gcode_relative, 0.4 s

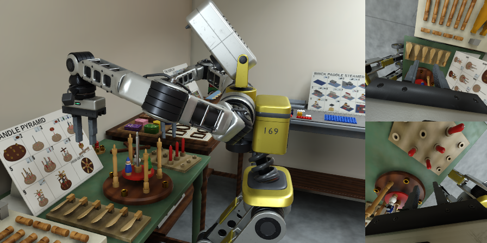R 333 -167 160, -9 15 -98, -84 -54 0, 35. L 445 341 309, 0 0 -100, 98 -18 0, 36. Base. Camera -2 1178 642, 19 -94 -29, -98 -21 2

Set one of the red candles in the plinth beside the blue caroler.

T1 G91 G1 X-1.8 Y-25.1 Z-30.9 A1.4 B0.6 C-2.5 S34.7
